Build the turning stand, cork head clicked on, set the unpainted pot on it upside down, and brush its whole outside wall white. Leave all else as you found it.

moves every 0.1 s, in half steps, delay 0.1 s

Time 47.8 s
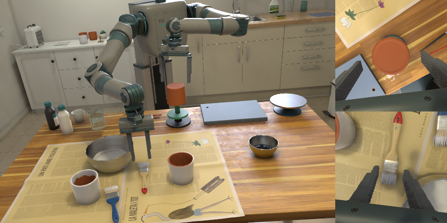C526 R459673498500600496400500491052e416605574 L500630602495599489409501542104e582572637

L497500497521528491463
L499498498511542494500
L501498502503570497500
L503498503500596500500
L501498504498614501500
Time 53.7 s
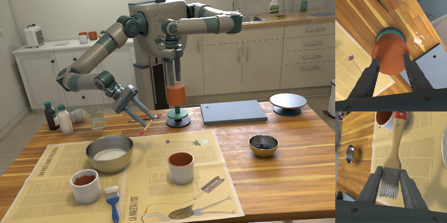C526 R470648535569564468434575505039e365619618 L500630600500600501552499586052e577569636

R515476591489514455500 L498518504498502501500
R515476591489512455500 L498528504
R515474591487512453500 L500532503
R514474592489512455500 L503524503498500501500
R514474592489514455500
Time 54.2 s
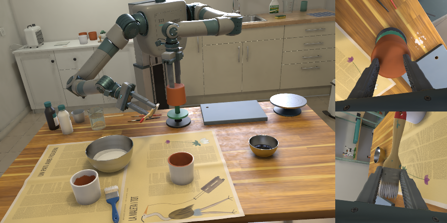C526 R473644554582537456461592504039e365638648 L499634600500600500552500585052e577571636

R516476588489514455500 L503516503
R522476583489512455500
R535480577489510465500
R551486572
R549490553e531520541
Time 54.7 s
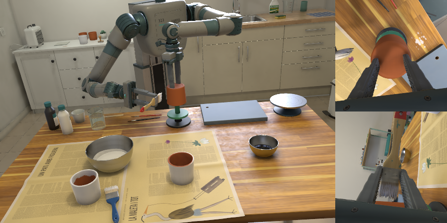C526 R477639574584504446494600498039e378652683 L500634601500600500552500585052e577572636

hold
R512498511
hold
L503516503
hold
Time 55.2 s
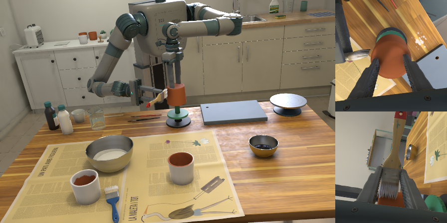C526 R482638579584502446496600497039e380653685 L500634600500600500552500585052e577572636

hold
hold
R502500499
hold
R503500500
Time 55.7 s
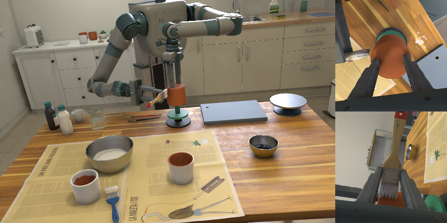C526 R482638579584502446496600497039e380653685 L500634601499600500552501585052e577572636

hold
hold
hold
R508498506
R515498511 L501516502500496500500
R516498510 L503516503500484500500
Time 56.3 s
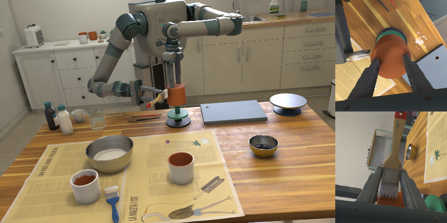C526 R483638580584502446496600497039e381654685 L500634601500600500552501585052e577572636

L503516503500466500500
L501516502500432500500
R505498506502498499500 L502516499500404500500
L500516500500384500500
L500516500500376500500
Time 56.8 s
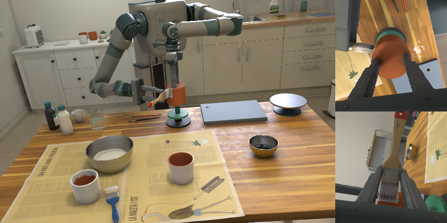C526 R484638580583502445496600497039e382655686 L500634601500600500515500599052e577572636

R502500506 L501516502500374500500e494522499
L501516502500374500500e498526501
L501516502499374498500
R504500505 L501516502499374498500
L501516502500374500500
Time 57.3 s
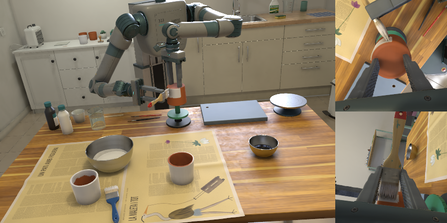C526 R484638580584502445496600497039e382655686 L500634601500600500431500573052e577574636

L503516500500374500500
L503516500500374500500
L501516502500374500500
L501516502499374498500
L501516502499374498500
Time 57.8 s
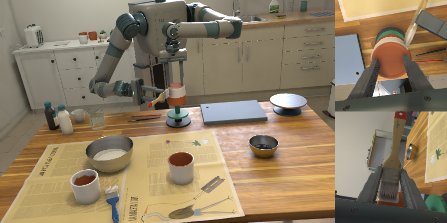C526 R484638580583502445496600497039e382655686 L500634601500600500400500491052e577576636

L501516502500374500500e499492498
L501516502500374500500e499490498
L501516502500374500500
L501516502500374500500
L500516500500374500500
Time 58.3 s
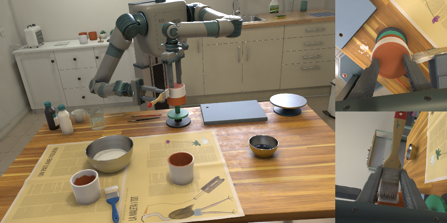C526 R484638580583502445496600497039e382655686 L500634601500600500454500411052e577574636

L500516500500380500500
L500516500500414500500
hold
L501516502500484500500
hold
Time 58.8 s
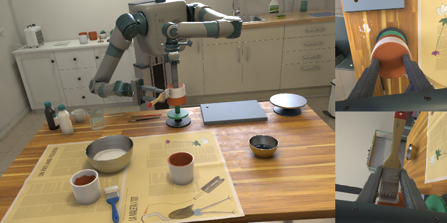C526 R484638580583502445496600497039e382655686 L500634601500600500507500400052e577575636

hold
R485500494500496503500
R465500477497496505500 L502512499
R449502454491494518500 L501492502
R442504436484492528500 L501474502502502499500
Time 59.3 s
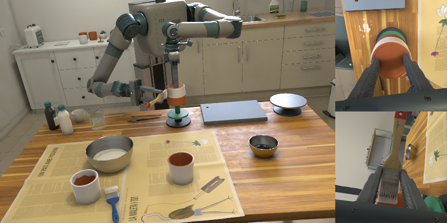C526 R480639576584504447492600495039e377652682 L500634601500600500508500400052e576575636

R442504429481488536500 L501470502500514500500
R443502428479488541500 L501476504500534500500
R442502429479488541500 L501488504500568500500
R443502428479490541500 L501496504500598500500
R442504426479488541500 L501498502500618500500
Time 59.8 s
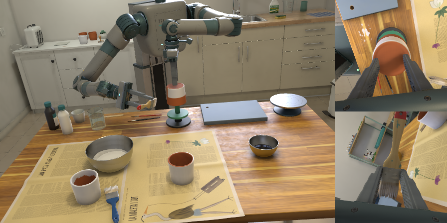C526 R468640560586520452467592479039e364640663 L500630601500600500475501403052e576572636

R441506425477488542500 L500500503500626500500
R439504426477488542500 L500498503500628500500
R439504426479490541500 L501498504500628500500
R439502426479490541500 L501498504500628500500
R439504426479488541500 L503498503500628500500
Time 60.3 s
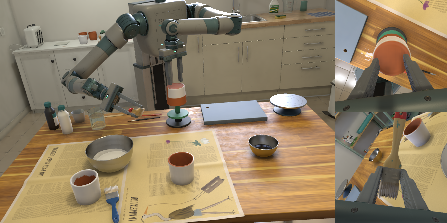C526 R455641544581538455444574462039e357627646 L500630601501600500407501463052e577570636

R439504426477488542500 L501498502500628500500
R438502424479488541500 L501498502500622500500
R438502424479490541500 L500500503500588500500
R438502424479490541500
R438502424477488542500
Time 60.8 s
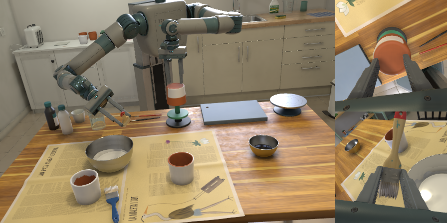C526 R443642529573552455431550447039e355618635 L500630600501600500406501534052e577569636

R439506426477488542500
R443518433477488542500e498440447
R453536446479490541500e500450456
R465566464479490541500e503470469
R478594479481490539500
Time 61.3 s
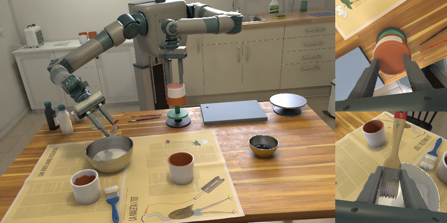C526 R431647514559565452426519435039e354605624 L500630600501600500407501537052e577569636

R488612492484492531500
R496616501490494519500
R500600503
R501578504
R501544504498500501500
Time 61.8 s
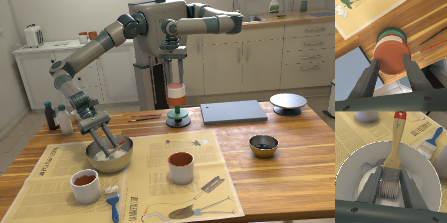C526 R429671511550569449428500430039e357610622 L500630600501600500407501537052e577569636

R501518504
hold
hold
hold
hold
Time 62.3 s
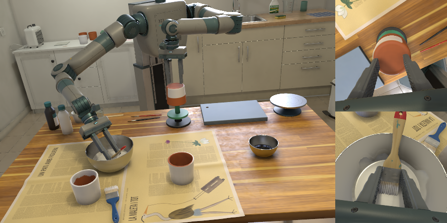C526 R429674512550569448428500431039e358612622 L500630601501600500407501537052e577569636

R500496503
R498494504 L503498503
hold
hold
hold
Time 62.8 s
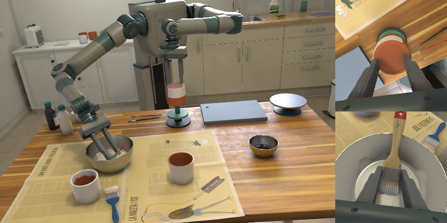C526 R429673512550569448428500431039e358611622 L500630601501600500407501537052e577569636

R500464503
R500430503
R501396504503502495500
R504386507507504486500
R509382511512506477500
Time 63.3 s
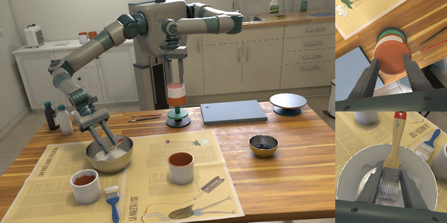C526 R429660512551569449427503431039e355604622 L500630601501600500407501537052e577569636

R515388519517508468500
R525410531519510464500
R535440546521512459500 L500498503500504500500
R544466560519512461500 L500496503501516502500
R552482569520512458500 L498496504501534502500
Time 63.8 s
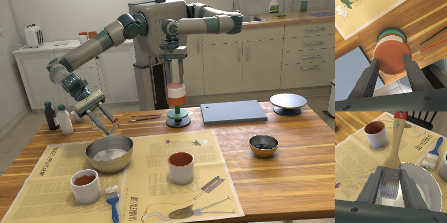C526 R434643518564561453427531440039e353607626 L500630601501600500408501539052e577569636

R555490574521512459500 L498496504501564502500
R557492575521512459500 L500498503501590502500e497510500
R557492575519512461500 L500498503500608500500
R557492575519510461500 L501500502500614500500
R557492575518510459500 L500498503498616501500
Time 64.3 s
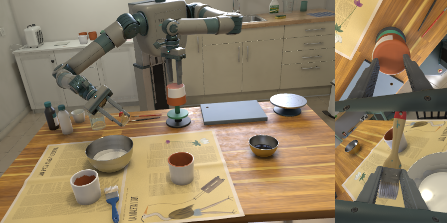C526 R446642534576547455435560453039e354618639 L500630601500600501448499586052e577570636

R557492575521510459500 L500498503500616500500
R557492575521512459500 L503498503500616500500
R554492575521512459500 L503498503500616500500
R554490575519512461500 L503498503500618500500
R553490573519512461500 L500498503500618500500
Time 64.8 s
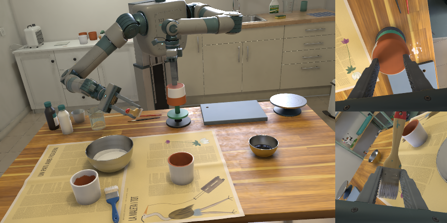C526 R456641548583532454451581468039e357628650 L500630601500600501523499597052e577569636

R554490575519510461500 L500498503500616500500
R553492573521510459500 L500500503500610500500
R553490573520510458500 L500508503500578500500
R554490572521512459500 L500520503500542500500
R553490571519512461500 L500530503
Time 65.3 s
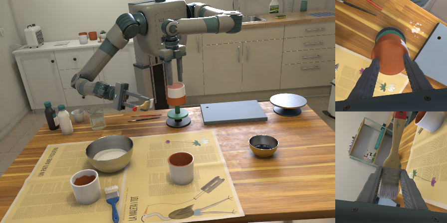C526 R468639565586513450478597487039e366642670 L500631601501600500584499554052e577569636

R556492571519512464500 L500532503
R564496569514508473500 L500522503
R572496565509504482500 L503514503
R563496549
R547496532 L503514500500496500500
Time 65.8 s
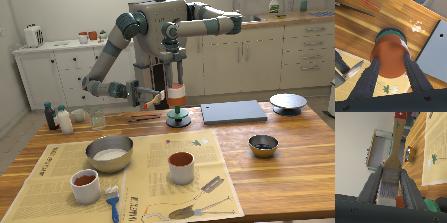C526 R480638578584503446495600497039e374649682 L500634601501600500585500553052e577571636

R524498517 L503514500500484500500
L501514502500464500500e497522500
L501514502500432500500e497522500
R505498506 L500514500500402500500
L500514500500380500500
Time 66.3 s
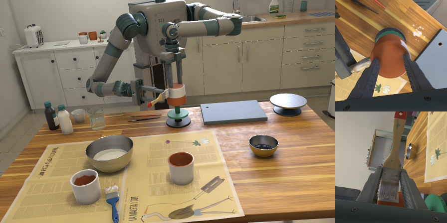C526 R484638580584502445496600497039e379653684 L500634601501600500564499577052e577572636

L500514500500372500500
L500514500500370500500
L500514500500370500500
L500514500500370500500
L500514500498370501500
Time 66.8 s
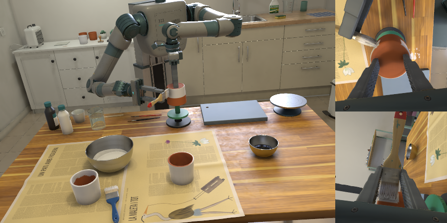C526 R484638580584502445496600497039e379653684 L500634601500600501487499599052e577573636

L500514500497370500500
R504498505500498500500 L500514500500370500500
L500514500500370500500e498524501
R504500505 L502514499500376500500e498524501
R504512505 L500514500500402500500e498522501
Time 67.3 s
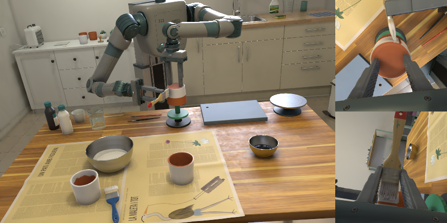C526 R484638580584502445496600497039e379653684 L500634601499600501412499548052e577575636

R502526506 L501514502500432500500e498518501
R502542506 L501514502500456500500
R501552504 L501514502498466501500
R500552503 L500514500498468501500
R501548504 L500514500498462501500
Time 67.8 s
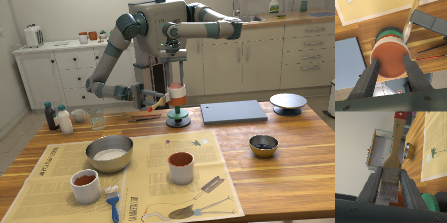C526 R484646580584501445496600497039e378652685 L500634601499600500400499504052e577577636

R501532504 L500514500500434500500
L500514500500400500500
L500514500498374501500e503494500
R504502505 L501514502497364500500e506486501
L501514502497362500500
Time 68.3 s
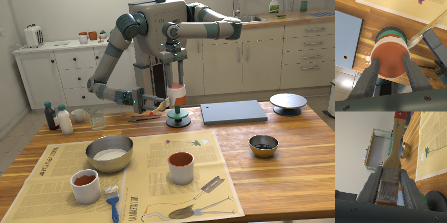C526 R484650580584502445496600497039e379653687 L500634601500600501414500449052e576577636

L501514502498360501500
L500514500498360501500
L500514500498368501500
L500514500500406500500
L500514500498448501500
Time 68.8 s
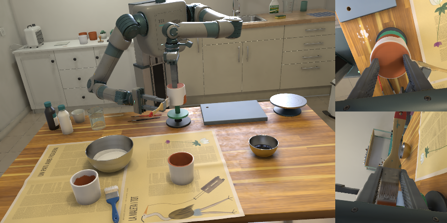C526 R484650580584502445496600497039e379653687 L500634601500600500500500400052e576576636

hold
hold
hold
R482498491498496501500
R464496475497496505500 L500512500
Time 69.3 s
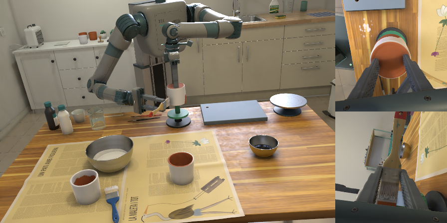C526 R483650580584502446496600497039e379653686 L500634601500600500508500400052e576576636

R448494452491494518500 L501492502
R444494438486492530500 L501472502500502500500
R442490429481490536500 L501468502500514500500
R442490429479488541500 L500474503500534500500
R442488429477488542500 L501490504500568500500
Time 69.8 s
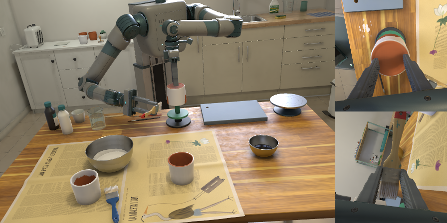C526 R472649567586513451477596486039e367645671 L500630600500600500501500400052e577573636

R442490426477488542500 L501496504500598500500
R442490426479488541500 L503500503500618500500
R441490425479488541500 L501500504500626500500
R440488427479490541500 L501500504498628501500
R440488427479490541500 L500498503498630501500
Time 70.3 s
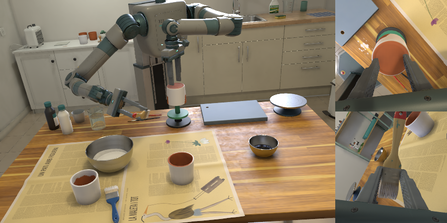C526 R459647550584531455452582468039e358631653 L500630601500600500428500431052e577572636

R440490427479488541500 L500498503498628501500
R439490426479488541500 L500498503500628500500
R438490424477488542500 L500498503500628500500
R439488426477488542500 L503498503500622500500
R438488424477488542500 L503498503500588500500
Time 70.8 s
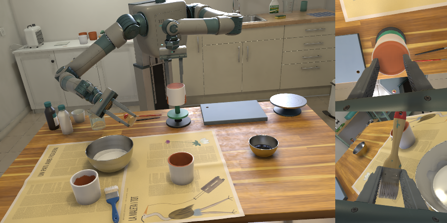C526 R447646534576548456435558451039e354618638 L500630600500600500402499518052e577570636

R438488424479488541500
R438488424479488541500
R440490427479488541500
R445504436479490541500
R453526446477490542500
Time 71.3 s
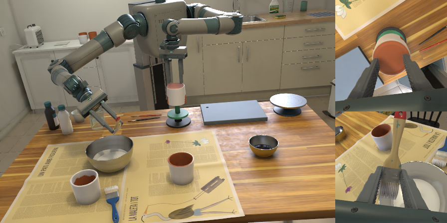C526 R434644517564562454427529438039e353605625 L500630600500600501407499537052e577570636

R465560464477490542500
R478592479479488541500
R489612493484492528500
R494614499490494519500 L500498503
R498598504
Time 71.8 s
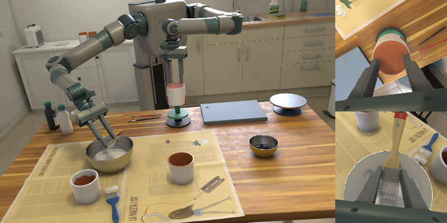C526 R429663512551569449428502431039e355603621 L500630600500600501407500537052e577570636

R501576504
R501544504
hold
R501502504
hold
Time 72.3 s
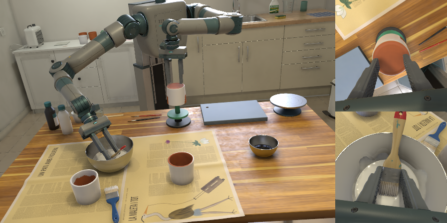C526 R429674512550570449428500430039e357609621 L500630600500600501407499537052e577570636

hold
R500464503
R500430503
R501396504503502495500
R504386507507504486500 L501498504498504501500
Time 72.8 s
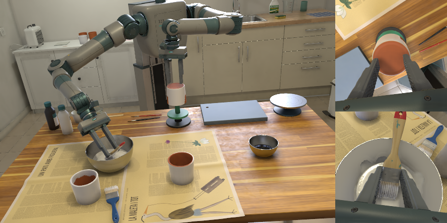C526 R429665512550570449428500431039e355603621 L500630600500600501407499537052e577570636

R509384511511506475500 L501498504498516501500
R515390519515508467500 L500500503497536500500
R525414531518510462500 L500498503499570498500
R534446545521512459500 L500498503500600500500
R545476558521512459500 L501498504500620500500
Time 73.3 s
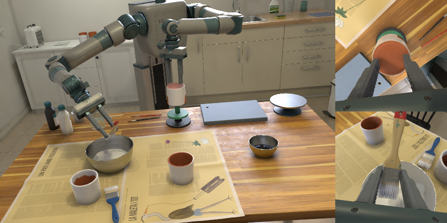C526 R432646515560564452426521436039e352601623 L500630601500600500420500559052e577570636

R550494567521512459500 L503498503500628500500
R555504574519512461500 L503498503500630500500e493506498
R557506575519512461500 L501498502500630500500
R557506575521512459500 L500498503500630500500
R557506575521512459500 L500500503500632500500
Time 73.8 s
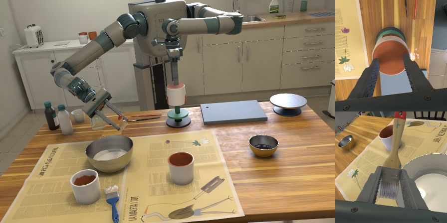C526 R443645531574550455433554450039e353615636 L500630601500600500510500600052e577570636

R554506575521512459500 L501498504500632500500
R555504574519512461500 L500498503500632500500
R554504572519512461500 L500498503500630500500
R554504572521510459500 L501498502500630500500
R553506573521510459500 L501498502500630500500
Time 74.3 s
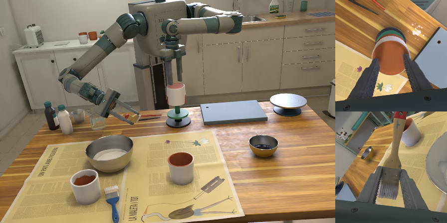C526 R455647546582535455448579466039e356628650 L500630601500600501587499549052e577569636

R553506573520512458500 L501500502500624500500
R553506573519512461500 L500508503500588500500
R553506573519512461500 L500520503500548500500
R551504572519512461500 L500528503
R551504572521512459500 L501532502
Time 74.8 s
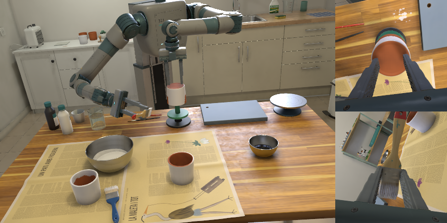C526 R464649560585519452469593482039e363638664 L500632601501600501600500492052e577569636

R550504570521512459500 L501522504
R554504569519510461500
R563504567513508471500 L503516503500504500500
R573502564507504484500 L503516503500508500500
R565500550
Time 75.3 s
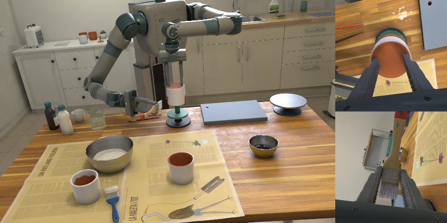C526 R476650575584503446494600496039e376650683 L500634601500600500600500490052e577571636

R546500534 L503516503502502499500
R524498517 L503516503502486499500
R511498507 L503516503502466499500
L503516503500432500500e497520500
L501516502500402500500
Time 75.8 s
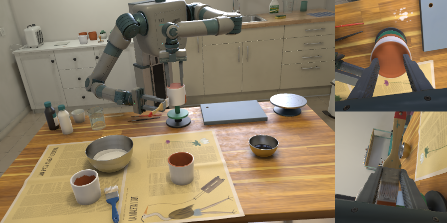C526 R483650580584502445496600497039e377651685 L500634601501600500600499504052e577571636

L501516502500382500500
L501516502500374500500
L501516502500372500500
L501516502498372501500
L501516502498372501500
